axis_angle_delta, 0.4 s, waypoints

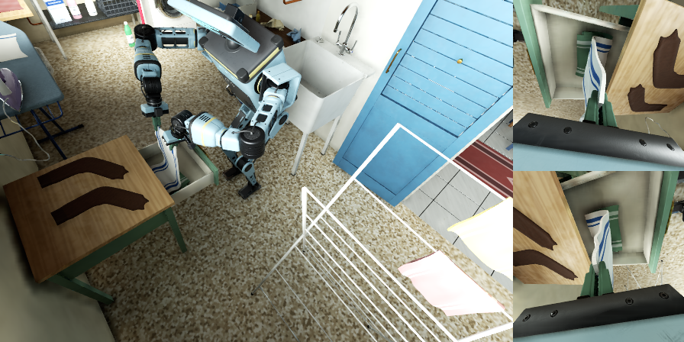R 538 -53 883, 22 25 -94, -97 0 -23, 3. L 537 93 879, 23 -31 -92, 97 0 24, 3. Base. Camera 796 889 1806, -43 -40 -81, -77 63 10

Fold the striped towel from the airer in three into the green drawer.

right position: 2.0 0.0 -3.7; rotation: 0.01 1.00 -0.01 2.6; gripper: 0.0
left position: 2.0 0.1 -3.7; rotation: 0.00 1.00 0.01 2.7; gripper: 0.0
base: 0.0 0.0 0.0
